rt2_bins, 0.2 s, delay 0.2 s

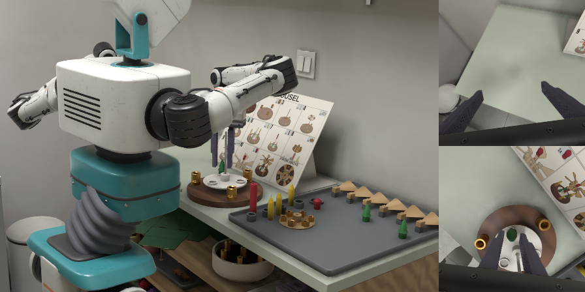R 433 82 81, 0 0 -100, 57 -82 0, 34. L 371 474 159, 47 17 -87, 34 -94 0, 128. Base. Camera -683 -1168 618, 64 72 -28, 75 -66 2

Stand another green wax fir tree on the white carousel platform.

0 129 126 161 127 129 127 188 128 128 128 128 128 128 0 128 128 128
